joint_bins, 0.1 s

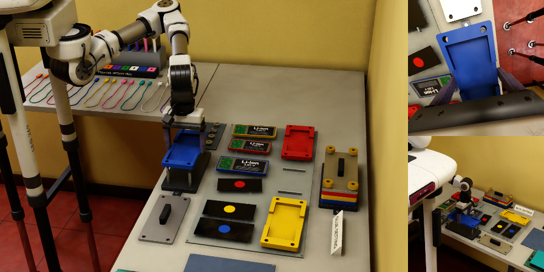R joints -55 100 93 135 86 80 16, 571 -75 87, 0 0 -100, -99 11 0, 92. Torso joints 631. Base. Camera 827 -1415 929, -13 85 -51, 99 12 -4

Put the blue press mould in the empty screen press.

128 128 129 128 129 127 128 190 128 128 128 128
